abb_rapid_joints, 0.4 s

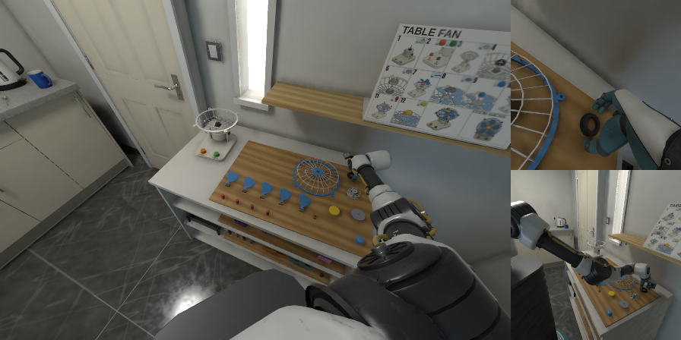R joints 15 50 48 34 -41 25, 382 -734 26, 0 0 -100, 66 -75 0, 58, tips 15 10 124, 24 84 125, 7 83 125, -10 40 66, -21 39 60. Torso joints 384. Base. Head -26 47. Camera 70 -42 705, 60 -30 -74, -44 -90 0
MoveAbsJ [15.1,50.2,48.1,34.5,-41.5,25.3], vmax, fine, tool0;
g_MoveTo 58.0;
Set_thumb [14.9,10.3,124.1];
Set_index [23.6,83.6,124.9];
Set_middle [6.6,83.2,125.0];
Set_ring [-10.3,40.5,65.8];
Set_little [-21.4,39.3,59.8];
Set_torso [384.5];
Set_base [0.0,0.0,0.0];
Set_head [-26.1,47.1];

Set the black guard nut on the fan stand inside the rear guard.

MoveAbsJ [15.4,49.8,47.4,34.1,-41.0,25.1], vmax, fine, tool0;
g_MoveTo 45.8;
Set_thumb [14.9,17.3,124.1];
Set_index [23.6,77.6,124.9];
Set_middle [6.6,78.2,125.0];
Set_ring [-10.4,40.6,65.3];
Set_little [-21.2,39.4,59.9];
Set_base [-0.2,-0.1,0.0];
